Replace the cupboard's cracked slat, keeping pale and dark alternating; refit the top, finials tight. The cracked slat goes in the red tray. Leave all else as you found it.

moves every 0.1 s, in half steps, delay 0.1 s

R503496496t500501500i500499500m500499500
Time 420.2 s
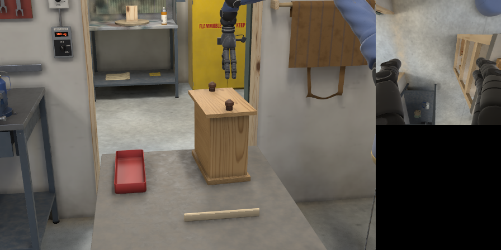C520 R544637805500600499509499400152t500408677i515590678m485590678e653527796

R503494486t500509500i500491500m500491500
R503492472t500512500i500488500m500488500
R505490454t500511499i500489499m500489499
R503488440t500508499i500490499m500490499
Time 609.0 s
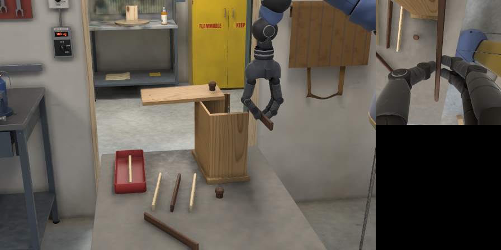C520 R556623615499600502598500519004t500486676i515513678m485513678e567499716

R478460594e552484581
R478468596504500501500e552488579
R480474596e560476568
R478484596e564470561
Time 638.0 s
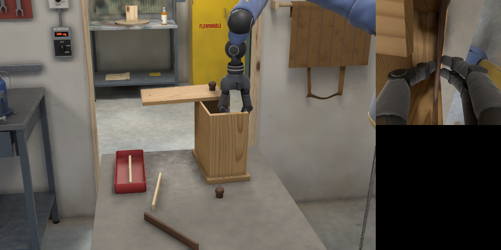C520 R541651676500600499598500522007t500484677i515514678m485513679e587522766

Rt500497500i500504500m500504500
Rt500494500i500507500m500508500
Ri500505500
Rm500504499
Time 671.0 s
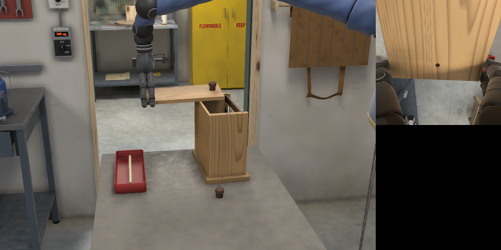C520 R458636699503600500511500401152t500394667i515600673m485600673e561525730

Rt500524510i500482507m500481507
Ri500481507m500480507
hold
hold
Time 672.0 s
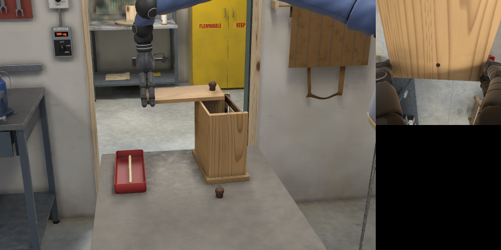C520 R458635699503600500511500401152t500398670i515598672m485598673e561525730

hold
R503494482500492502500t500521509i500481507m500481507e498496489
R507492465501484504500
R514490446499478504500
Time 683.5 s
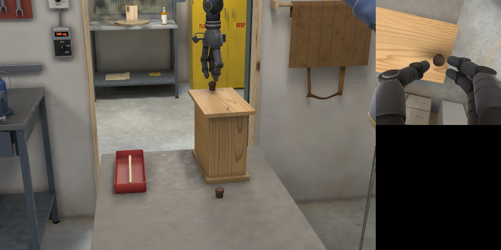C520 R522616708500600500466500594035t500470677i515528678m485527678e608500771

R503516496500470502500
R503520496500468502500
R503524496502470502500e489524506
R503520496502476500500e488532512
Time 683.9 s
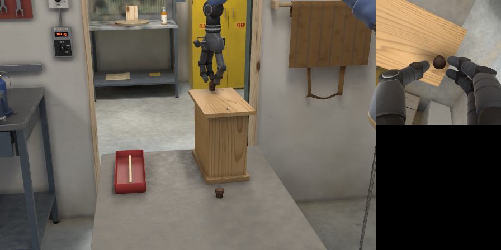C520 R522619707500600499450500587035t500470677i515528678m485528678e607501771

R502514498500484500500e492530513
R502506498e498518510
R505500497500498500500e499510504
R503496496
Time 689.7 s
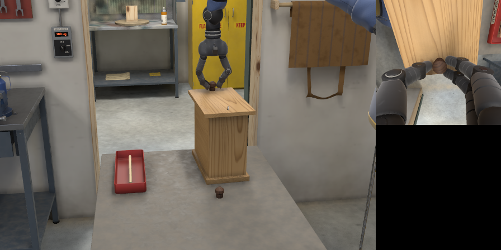C520 R522625708500600500401500489025t500475676i515524678m485522678e604515777

R502496498500406502500t500499500i500501500m500502500
R500496498500404502500e501488494
R500496498500406502500
R500496498500408502500e499488494
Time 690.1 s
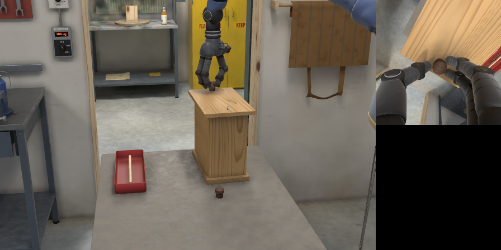C520 R521625708500600500433500426028t500474677i515524678m485524678e604512776

R500496498500410502500e498502500
R500496498500412502500m500501500
R502498498500408502500
R501496496500406502500e499488494
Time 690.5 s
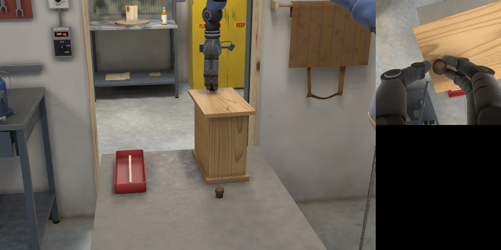C520 R521625708500600500495500400028t500474677i515525678m485525678e604511775

R501498496500404502500
R501496496499404504500e500486492
R503498496500406502500
R501496496500406502500
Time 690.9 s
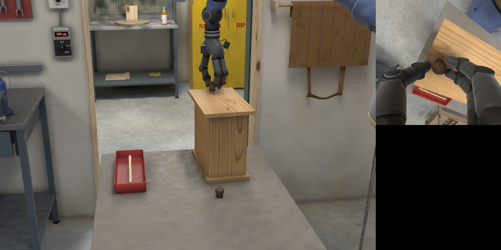C520 R521625708500600500564500423028t500474677i515525678m485525678e605507773

R501496496500406502500e500486490
R501496496500406502500
R501496494499404504500e500484490
R503496496499406504500
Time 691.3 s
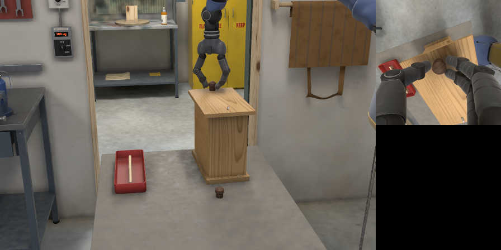C520 R521625708500600500599500485028t500474677i515525678m485525678e604504771

R503496494500406502500e500484490
R503498496500406502500
R503496494500404502500e500482488
R505496497500406502500
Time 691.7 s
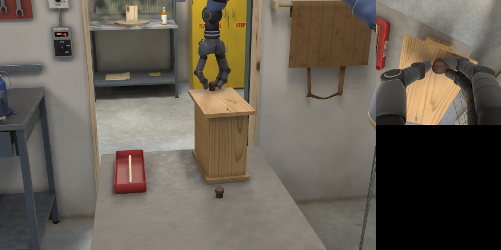C520 R521625707500600500584500555028t500474677i515525678m485525678e605499768

R503496496500406502500
R503496496500406502500e501482486
R503496496500430502500
R503496496500470502500
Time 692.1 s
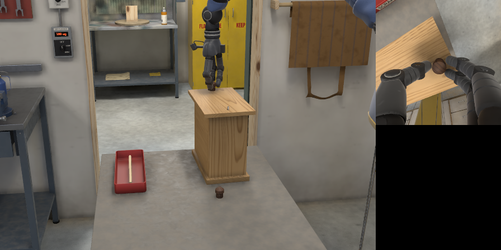C520 R521625707500600500529500596028t500474677i515525678m485525678e605494765

hold
R502498498500500500500
hold
Rt500501500i500499500
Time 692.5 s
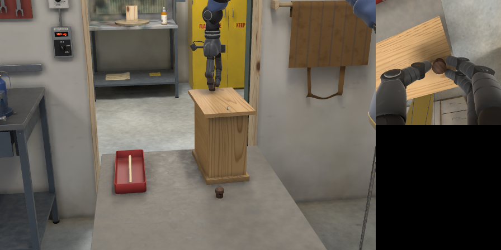C520 R521625707500600500522500598028t500474677i515525678m485525678e606494764

Rt500505500i500495500m500496500
R503496496500502500500e498516512
R502498498500504500500t500505500i500495500m500496500e495526517
R502498498500504500500t500499500i500500499m500496501e495528517
R502498498500510500500i500501500m500496501e495532517
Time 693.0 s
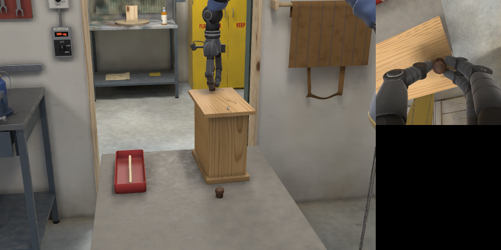C520 R521625707500600500523500597022t500477677i515521678m485522678e605496766

R502498498502520500500t500504499i500497500m500499500e494542523
R502498498500544498500t500508498i500494499m500498498
R500498498500572498500
R500498498502590498500t500509497i500494498m500497498
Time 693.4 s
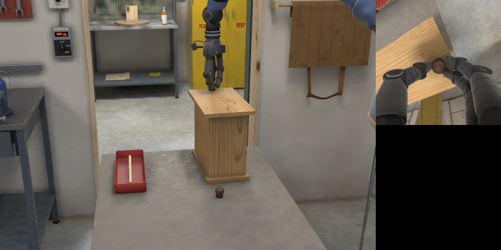C520 R521625707500600500535500594021t500477677i515521678m485520679e605503770

R502498500502594498500t500509497m500496499
R502498500500594498500t500511496i500492497m500495498e498522512
R504498501500594498500
R504498501500594498500e498518510
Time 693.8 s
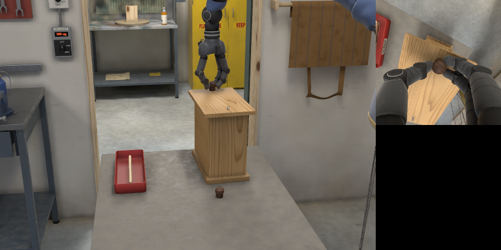C520 R521625707500600500590500543019t500478677i515520678m485520677e604507773

R504498501500596498500
R504498499502594498500
R506496499502590498500e500504502
R506496499500588498500e500498498
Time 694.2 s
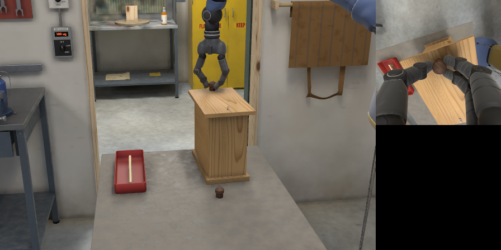C520 R520625708500600500596500472019t500478677i515520678m485520677e604511775

R506498499500588498500
R506498499500592498500e497518507
R507496497500594498500
R507498497500596498500e495518505
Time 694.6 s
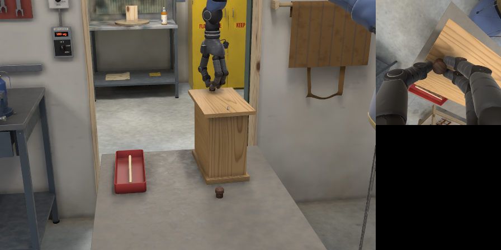C520 R521625708499600500556500417019t500478676i515520678m485520677e604512776

R507498497500594498500
R507496497500594498500e497518506
R507498497500594498500
R505498495500594498500e497516506
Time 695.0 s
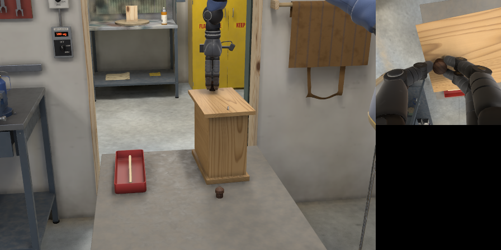C520 R521625708499600500486500401019t500479676i515521678m485521677e604515777

R505496495500594498500
R505496495500594498500e495518505
R503498494500594498500
R503498494500596498500e495514503
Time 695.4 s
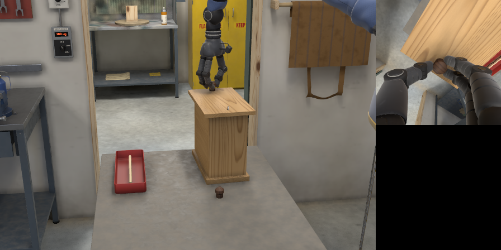C520 R522625708499600500430500428019t500479676i515521678m485521677e604518778

R503496496500594498500
R503496496500596498500e497514504
R503496496500582498500
R503496496500548500500
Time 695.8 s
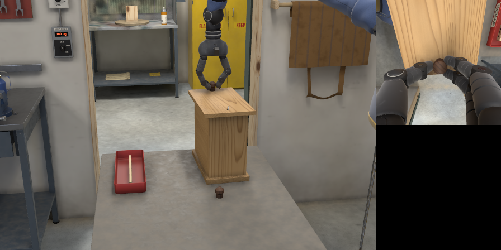C520 R522625708500600500400500502019t500479676i515521678m485520677e603521779

hold
R502496498t500507498i500493498m500496500
hold
Rt500505498i500495498m500497499
R502498498500498500500t500502499i500499499m500499499e501490496
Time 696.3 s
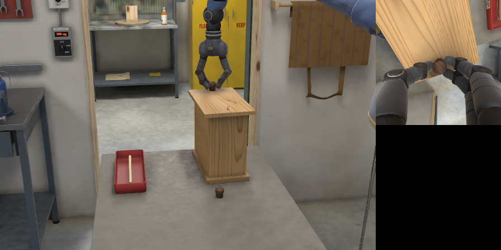C520 R522625707500600500403500523019t500478677i515521678m485520678e603522779

R502498498500492500500t500499500i500501500m500501500e501480492
R503496496500484500500t500498500i500503500m500503500e501478492
R502496498500468500500t500497500i500503500m500504500
R502498498500438502500e503490496
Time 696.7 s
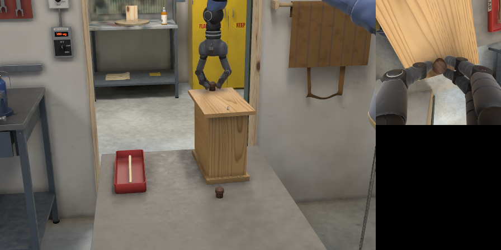C520 R522625707500600500401500517023t500477677i515522678m485522677e603518778

R502498498500414502500m500501500
R500496498500408502500i500501500m500499500e499490494
R500496498500406502500t500499500m500500501
R502496498500404502500e501490496
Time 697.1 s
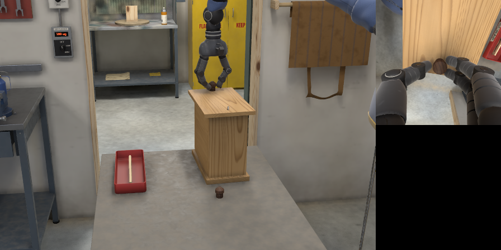C520 R522625708500600500408500460027t500474677i515524678m485524677e604515777

R502496498500404502500
R501496496500404502500m500501500e501488494
R500498498500406502500
R500496498500410502500
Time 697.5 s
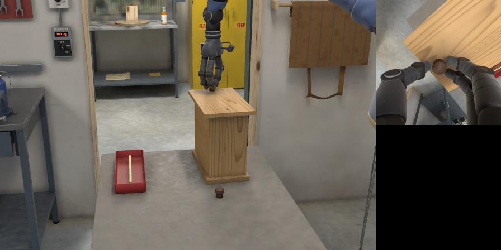C520 R521625708500600500459500409028t500474677i515525678m485524678e604512775

R500496498500412502500
R501496496500412502500
R501496496500408502500
R501496496500406502500e498490491
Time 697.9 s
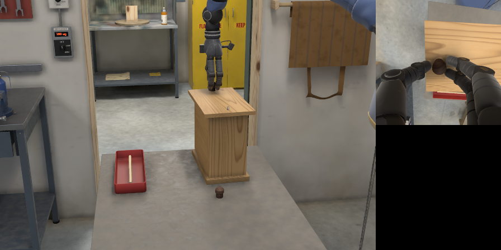C520 R521625708500600500526500404029t500474677i515525678m485525678e604510775

R501498496500406502500
R501498496500404502500e498486491
R503496496500404502500
R503494496499406504500
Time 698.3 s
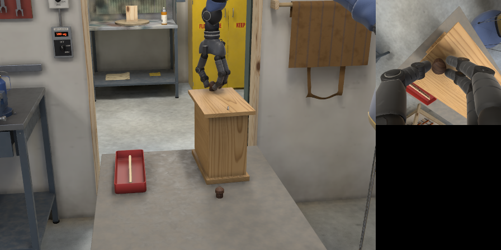C520 R521625708500600500584499446029t500474677i515525678m485525678e604507773

R503498494499406504500e500486490
R501498494500404502500
R501496496502404502500
R503496496500406502500e502484490
